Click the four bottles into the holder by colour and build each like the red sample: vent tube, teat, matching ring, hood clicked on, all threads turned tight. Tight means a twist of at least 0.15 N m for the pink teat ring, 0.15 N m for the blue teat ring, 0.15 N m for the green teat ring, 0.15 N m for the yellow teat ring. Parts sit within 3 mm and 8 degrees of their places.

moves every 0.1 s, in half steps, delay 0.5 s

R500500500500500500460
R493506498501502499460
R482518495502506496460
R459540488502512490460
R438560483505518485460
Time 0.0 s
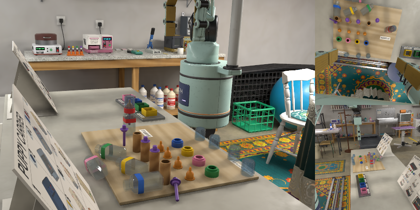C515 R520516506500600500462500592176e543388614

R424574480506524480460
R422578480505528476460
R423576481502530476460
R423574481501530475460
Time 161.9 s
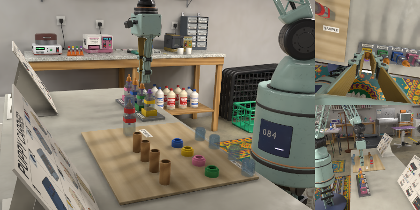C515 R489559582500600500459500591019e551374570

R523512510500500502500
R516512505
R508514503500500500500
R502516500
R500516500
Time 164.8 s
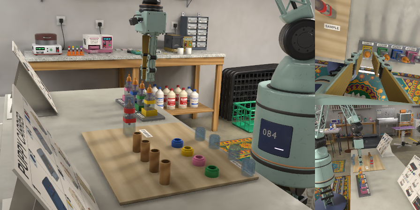C515 R492553582497600500459499591033e557370570

hold
hold
R505502486500498500520
R513506467500496500500
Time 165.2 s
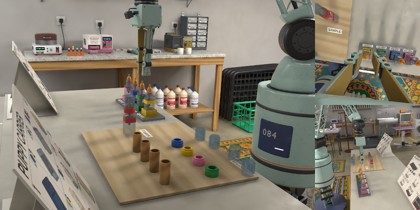C515 R489551581498600499459500591033e558370569

R523512440500492500500
R530516418500490500500
R533518404500488500500
R534518400500486500500
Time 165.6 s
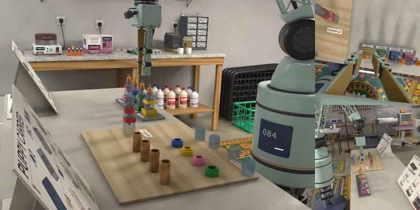C515 R489551580498600499458500591034e558370569

R536518400498484500500
R536518400496484498500
R536520400496484498500
R534520400496482498500
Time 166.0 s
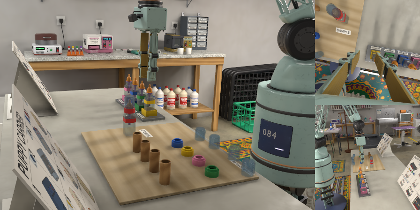C515 R495554564498600500452499588053e558369560

R536518400494482498500
R536518400494482498500
R536520400494482498500
R536520398496480498500
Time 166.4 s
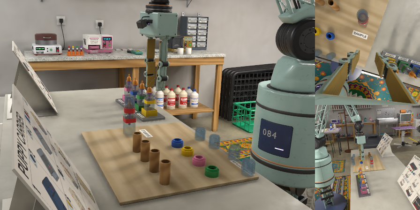C515 R503559540498600501441498581053e558369548

R536520398496480498500
R536520398494482498500
R536520400494482498500
R536518400494482498500
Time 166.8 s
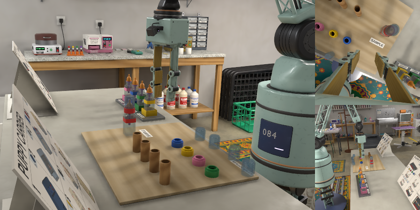C515 R510562522499600501432498573053e558371535

R534518398496482498500
R534518398496482498500
R536520398494484498500
R536522400494484498500
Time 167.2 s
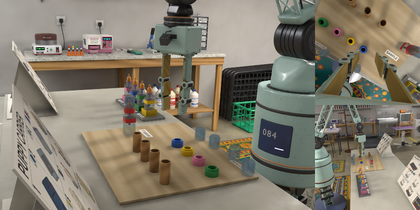C515 R519567498499600501421498562053e559373520

R534520398494484498500
R534520398496484498500
R533518404496486498500
R533516412496488498500
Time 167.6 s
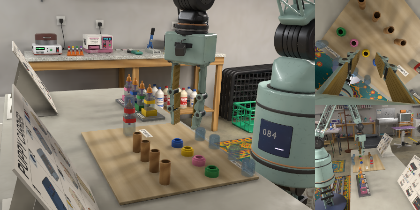C515 R526571476499600502414498551053e561377504

R523512432494492498500
R515508457494496498500
R506504476
R503504488
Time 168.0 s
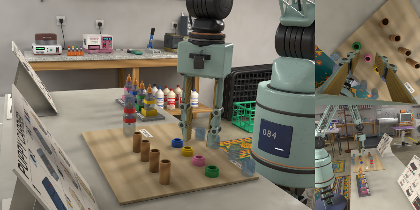C515 R533575458499600502409498542053e565382489

R500500496
R500500500498498500500
hold
R500500500
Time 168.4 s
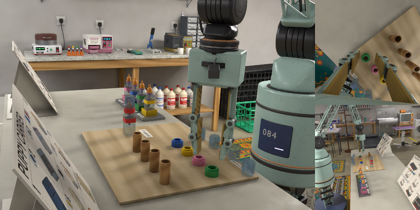C515 R536577447500600501408499539053e567384483

R500500500
R503506508
R507516517
R512530529
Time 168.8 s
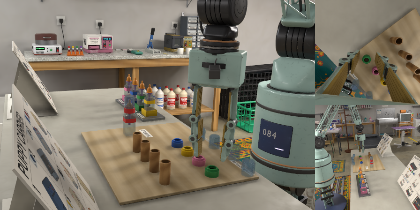C515 R537577447500600500408500538053e567384483

R515542537
R512548531
R507550517
R502540504
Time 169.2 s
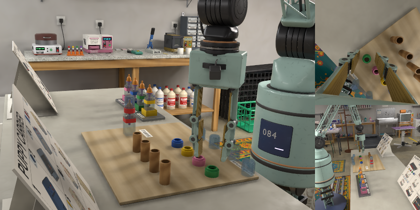C515 R537580449500600500408500538053e566385483

R500526502
R500512500
R500506500
R500504500
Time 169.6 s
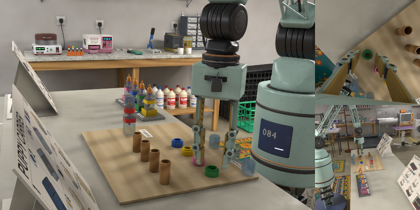C515 R540590455500600499408500538053e560390478

R500502500
hold
R500500500500500500481
R500500500
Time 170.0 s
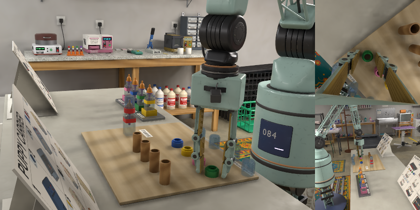C515 R540592455500600500408500538053e558393476

hold
hold
hold
hold
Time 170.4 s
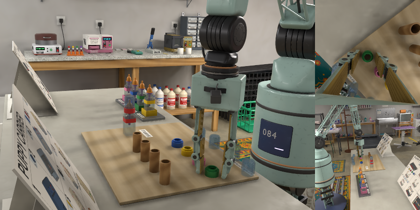C515 R540593455500600500408500538052e558393476

R498486504
R495468512500498500500
R489452539500490500500
R479448567500484500500
R471448586500478500500
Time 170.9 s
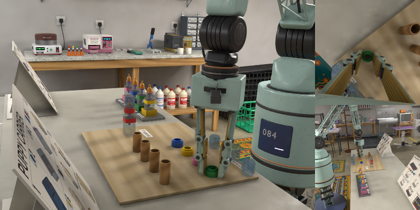C515 R540593455500600500408500538036e558393476

R471452592502476500500
R471458596502476500500
R468462598504474500500
R466466600504472500500
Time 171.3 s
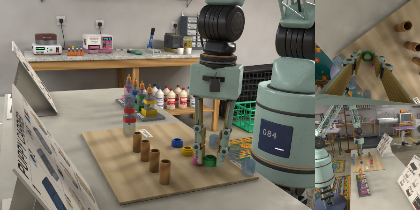C515 R536582465500600499405500530036e560386486

R468468598504472500500
R468470600504472500500
R468470600504470500500
R466472602506470500500
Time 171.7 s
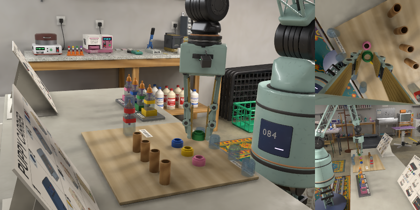C515 R531574483500600498401500514036e560377506

R468474602506470500500
R466476602506470502500
R466476604506468502500
R466478604506468502500
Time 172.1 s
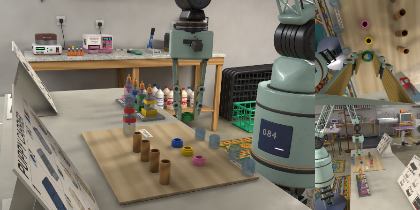C515 R524567504501600497400500492036e560372524

R466478604506470500500
R466482604506470500500
R466482604506470500500
R466484606506470502500
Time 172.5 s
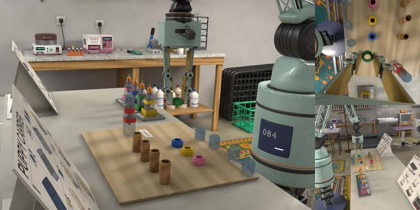C515 R517562526500600497405500469036e561369539

R468486606506470500500
R466488604506472500500
R466490604506474500500
R466492606506474500500
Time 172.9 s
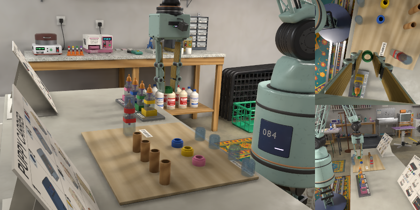C515 R510557547501600497414499448036e562367552

R464496606506474500500
R466504600506478500500
R469508592506482502500
R477510570506486502500
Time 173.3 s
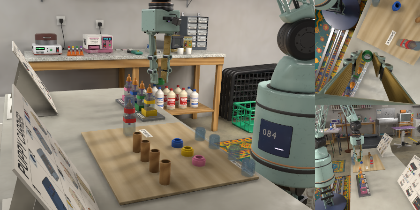C515 R503554570501600497427499431036e561368564

R486510545506490500500
R492506523
R495506512
R498502504
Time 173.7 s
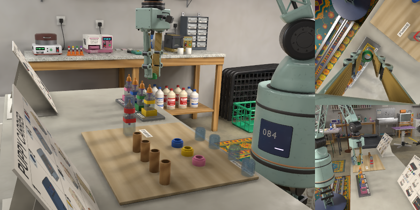C515 R496554591501600497440498420036e557371576

hold
hold
hold
hold
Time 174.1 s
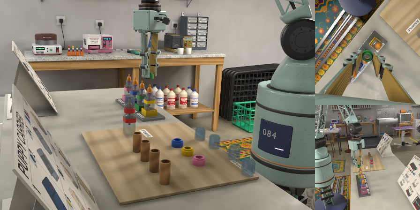C515 R494556597501600499444500417036e555373579

hold
hold
R489504509
R479506516
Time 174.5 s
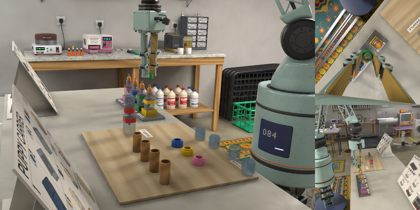C515 R493556597501600500444500417036e555373578

R472512520
R473514518500500502500
R479518514
R487522509
R496526504
R498530502
